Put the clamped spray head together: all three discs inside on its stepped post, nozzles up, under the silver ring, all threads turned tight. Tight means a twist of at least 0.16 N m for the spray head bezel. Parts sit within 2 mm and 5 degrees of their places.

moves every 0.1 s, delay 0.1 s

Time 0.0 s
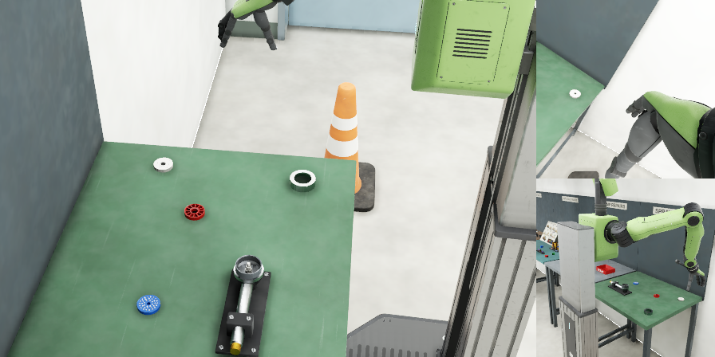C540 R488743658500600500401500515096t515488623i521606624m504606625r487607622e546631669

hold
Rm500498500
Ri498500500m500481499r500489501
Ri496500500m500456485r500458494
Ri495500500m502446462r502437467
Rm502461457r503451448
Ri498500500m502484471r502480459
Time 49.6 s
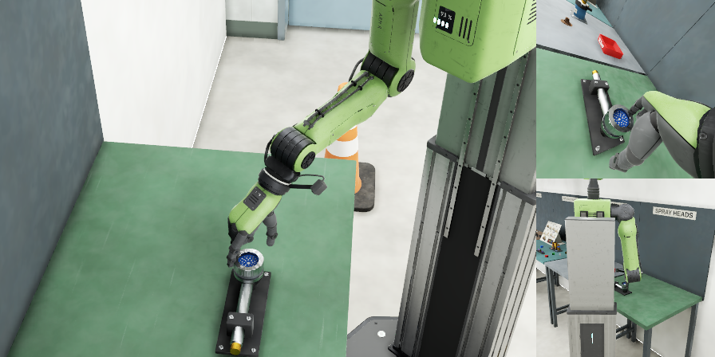C540 R492782531498600502421500439053t515504625i514599624m506544574r490541566e561720600

R530499503498497499500i500496501
R530500477497498497500i500501500
R521500459496498496500
R508500451496498496500
R490500457i501509499
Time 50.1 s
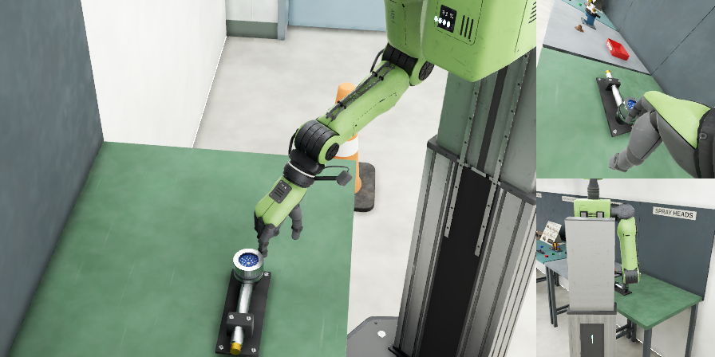C540 R506782530501600499423500436044t515504625i515582626m506544574r490541566e572719600

R476500472500500499500i500508499
R470500497502502501500i500502500
R471500522503504503500i500499500
R480500540504504504500
R493500549504502504500
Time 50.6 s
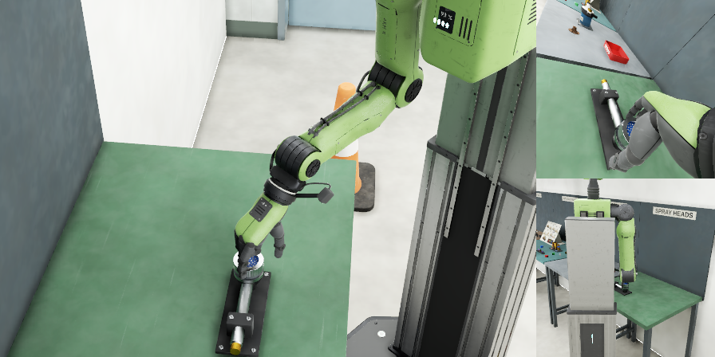C540 R495782521500600499422500438051t515504625i516595625m506544574r490541566e563723591

R509500544503500503500i499489502
R524499528500498501500i500489502
R530499502498498499500i500497501
R530500477497498496500i500501500
R521500460497498496500
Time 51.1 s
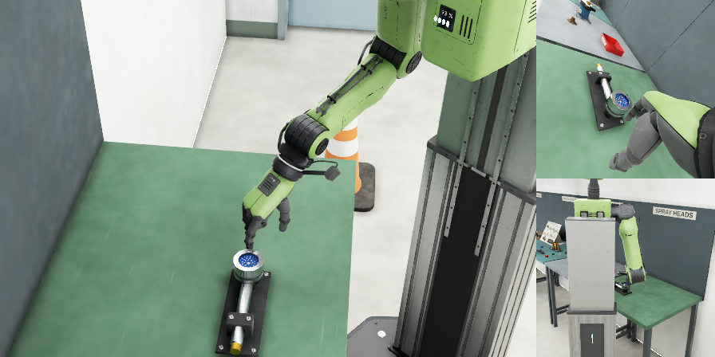C540 R500782537498600501422499437047t515504625i515588626m506544574r490541566e567717606

R508500451496498496500
R491500457i501510499
R476500472500500499500i500509499
R470500497502502501500i500502500
R470500522503504503500i500499500
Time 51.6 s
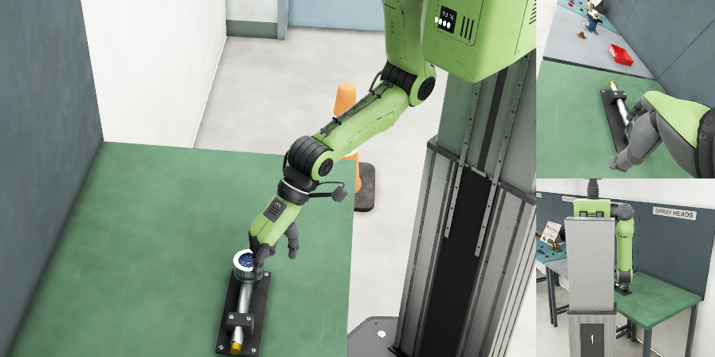C540 R501782518503600497423500436049t515504625i515592625m506544574r490541566e568722588

R480500540503503504500
R493500549504502504500i499495500
R509500544503500503500i499489502
R524499528500498501500i500489502
R530499502498498499500i500498500
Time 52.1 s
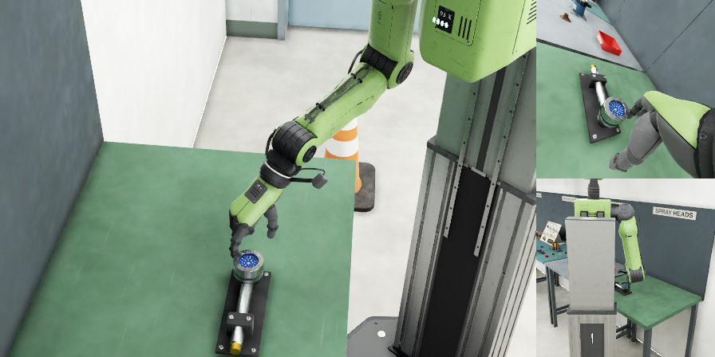C540 R494782536497600503421500439049t515504625i515591625m506544574r490541566e562719604

R530500477497498496500i500501500
R521500460497498496500
R508500451496498496500i501504500
R491500457i501509499
R476500472i500509499
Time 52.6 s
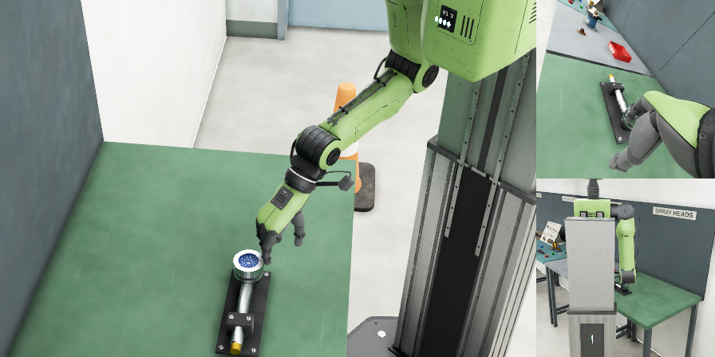C540 R506782525502600498423500436045t515504625i515584626m506544574r490541566e572720595

R470500497502502501500i500502500
R470500522503503503500i500499500
R480500540504503504500
R493501549504502504500
R509500544i499489502
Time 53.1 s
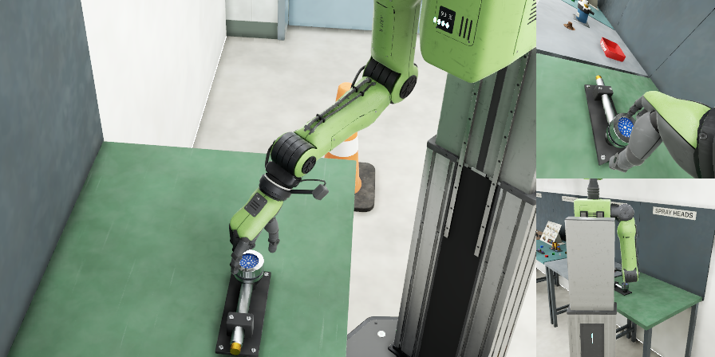C540 R493782526499600501421500438053t515504625i516599624m506544574r490541566e561722595

R524499529500498501500i500489502
R530499502498497499500i500497500
R531500477497498496500i500501500
R521500460496498495500
R508500451496498496500i501504500
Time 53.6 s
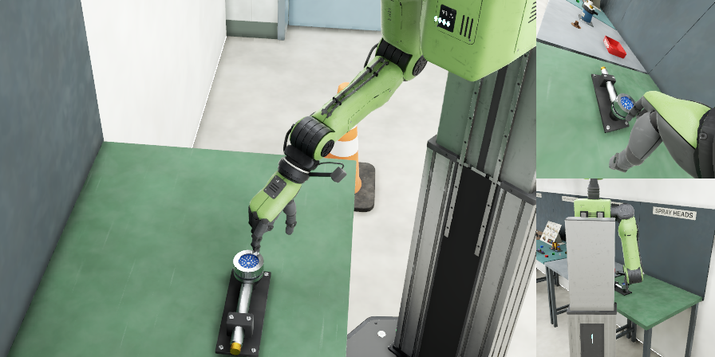C540 R504782534499600500422500437047t515504625i514587626m506544574r490541566e570718603

R491500457i501509499
R476500473500500499500i500508499
R470500497502502501500i500501500
R470500522503503503500
R480500539503503505500
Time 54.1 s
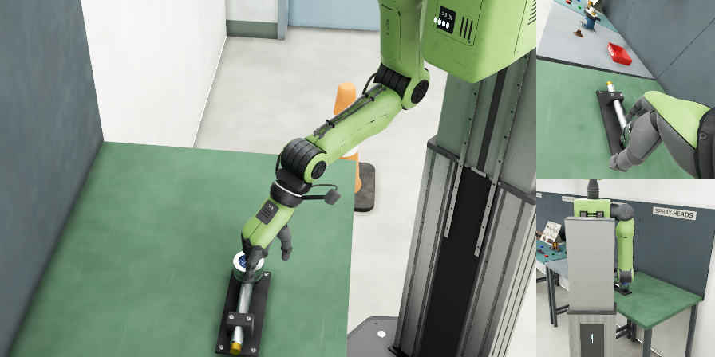C540 R498782518502600498423501436049t515504625i515592625m506544574r490541566e565723589

R493500549504502504500
R509500544503500502500i499490501
R524499528500498501500i500488501
R530499503498498499500i500497500
R530500477497498496500i500501500
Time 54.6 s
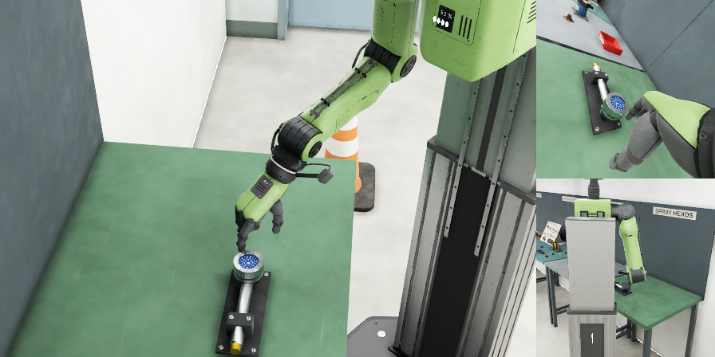C540 R497782538497600503422499438048t515504625i515589625m506544574r490541566e564717606

R521500460496498495500
R508500451496498496500
R491500457i500509500
R476499472499500499500i500509499
R478500488500501500500i500502500
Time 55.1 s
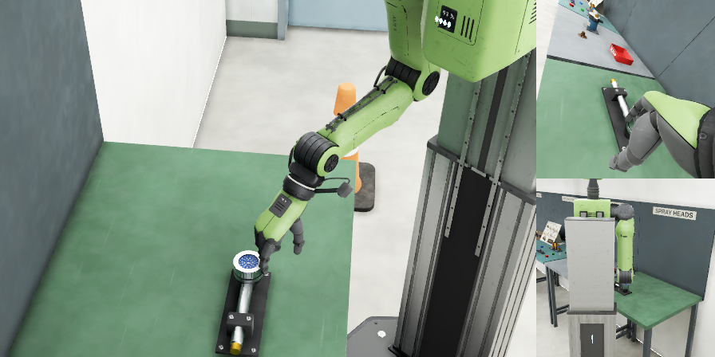C540 R505782520503600497424500435048t515504625i515589626m506544574r490541566e571721591

R490500497i500499500
hold
R501499500
Rt500499500
R489501504501501501500t500508500i500492500
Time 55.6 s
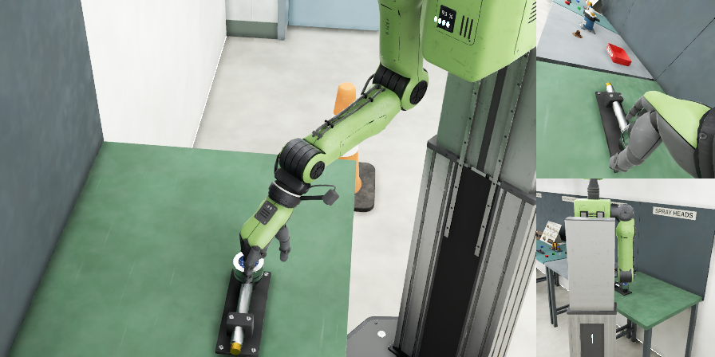C540 R499782517502600497423500436049t515504625i515591626m506544574r490541566e566723587

R474503511502503502500t500510500i500489500
R474503512502503502500t500510500i500489500
R487502507t500498500i499500500
Rt500501500i500497500m500500499r500500499
R500499501t500509499i501491499m500500497r500500497
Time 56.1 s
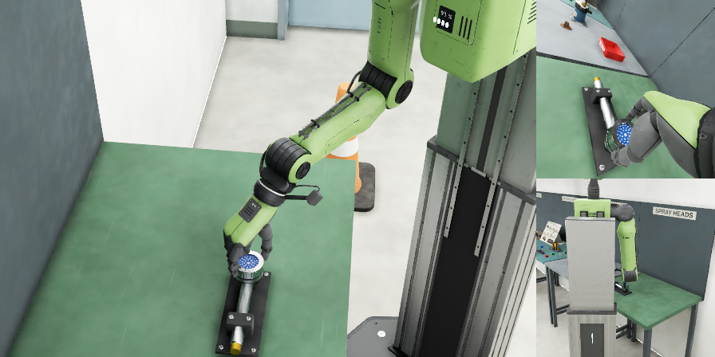C540 R491783520500600500421500439037t516511625i515582626m506544574r490541566e559723589

Rt500515498i501484498
Rm500500497r500500497
Rt501520497i501480497m500500499r500500499
Rt501508500i501492500m500500502r500500502
Rt500495500i500505500m500500504r500500504
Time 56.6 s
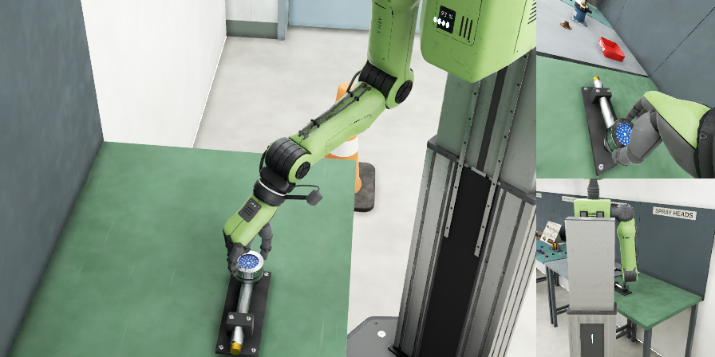C540 R491783521500600500421500439034t515514624i515581625m506544571r490541562e559723589

Rt498495500i503505500m500501504r500500504
Rt490497500i509503500m500501503r500500503
Rt483502500i516498500m500501503r500500502
Rt481507500i518494500r500500502
Rt488508500i512492500m500500502
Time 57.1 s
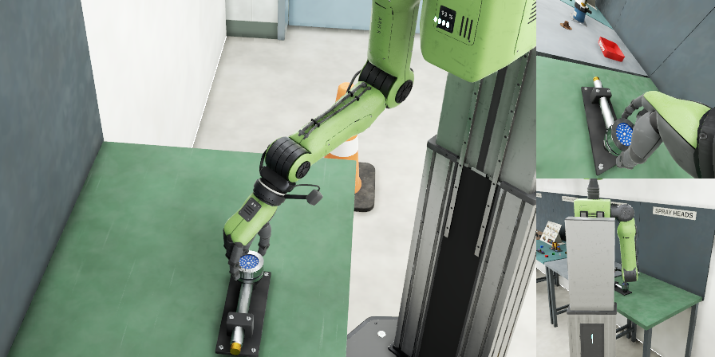C540 R491782521500600500421500439039t502510625i529584626m506545577r490540568e559723590

Rt498512501i502488500
Rt508518501i494483498r500500501
Rt511520499i491481496m500500501
Rt514515500i491484497
Rt515514500i491485497r500500501
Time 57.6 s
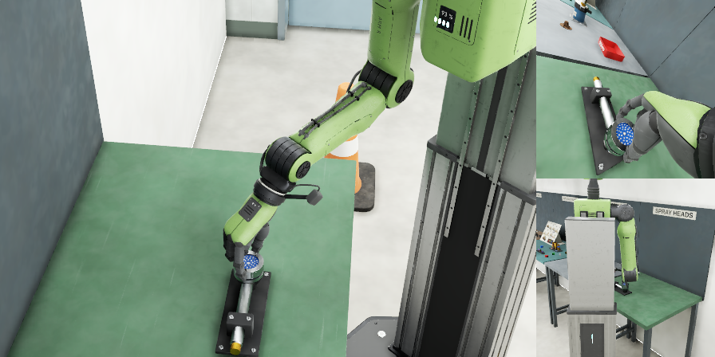C540 R491783521500600500421500439025t496520625i535575626m506545578r490540569e559723590

Rt515514499i490485496
Rt516515498i490485496m500501501
Rt517516498i489485497
Rt518517497i489484497
Rt518518497i490483497
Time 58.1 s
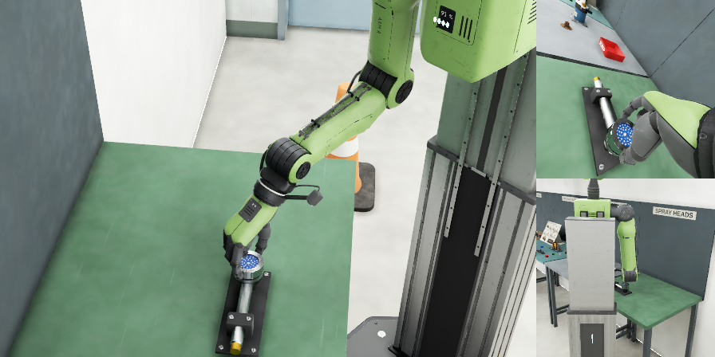C540 R491783520500600500421500438032t503516624i525579626m506545579r490540570e559723589

Rt517519497i492482497
Rt516520497
Rt509516498i498484499
Rt508505500i498495500
Rt508496500i496504500
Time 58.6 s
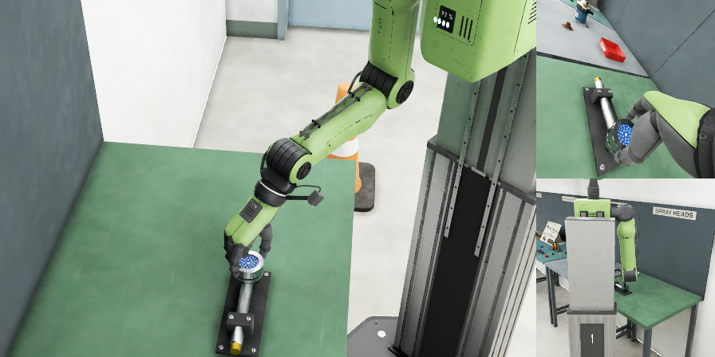C540 R491783520500600500422499438035t510514624i516581626m506545580r490540570e559723589

Rt507495500i497505500
Rt503496500
Rt499498500i501502500
Rt498499500i502500500
Rt501500500i499500500
Rt500499500i500499500m500499498r500500499
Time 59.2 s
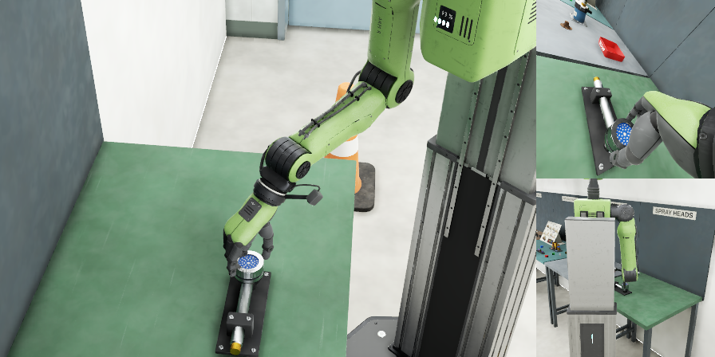C540 R491782521500600500421500439042t517509625i514586626m506545580r490540570e559723590

Rt498499500i501499500m500498495r500500496
Rt498499500m500498496
Rt499491500i501508500m500499497
R500499500t499489500i500511500
R500497500i500509499
R500493500
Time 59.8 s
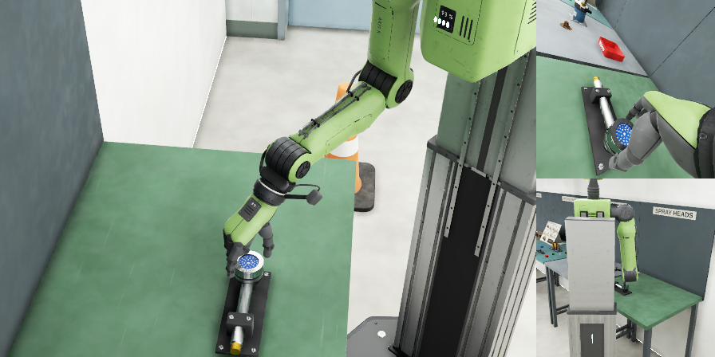C540 R491782521500600500421500439052t515501625i515593626m506544574r490540566e559723590

R501488500
R501483501501500500500
R502478501
R504471502
R506466505500501500500
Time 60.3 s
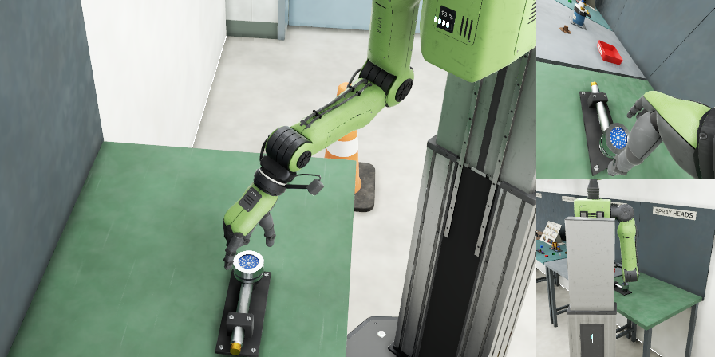C540 R491775521500600500421500439058t514497625i515597625m506544574r490540566e559723591

R510465508
R512470509
R511479508500500500500
R507488505
R504495502
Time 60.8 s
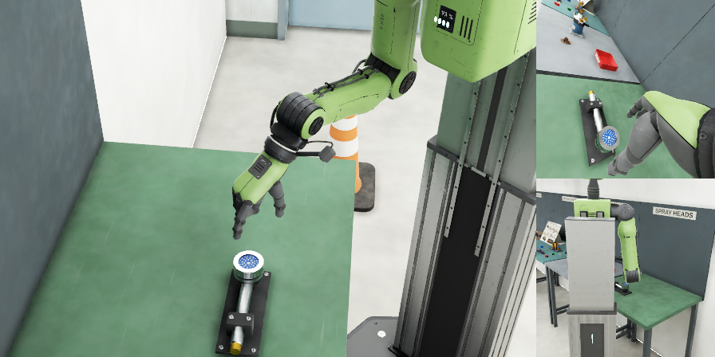C540 R496759525499600500420500440058t514497625i515597625m506544574r490540566e562721596

R501499500
hold
hold
hold
hold
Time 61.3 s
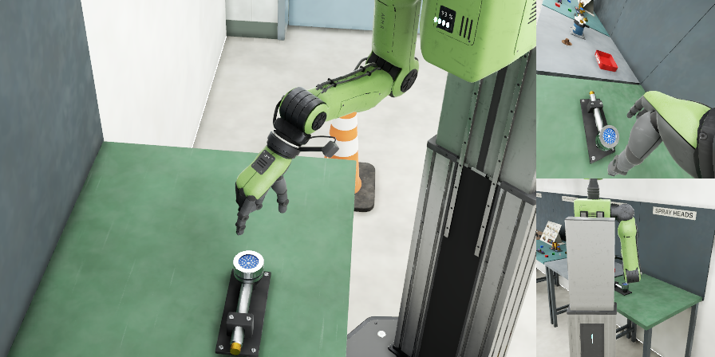C540 R497758525500600500420500440058t514497625i515597625m506544574r490540566e562721597

hold
hold
hold
hold
hold
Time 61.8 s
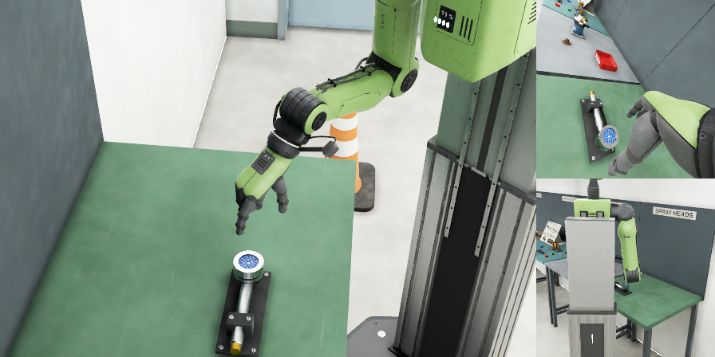C540 R497758525500600500420500440058t514497625i515597625m506544574r490540566e562721597

done
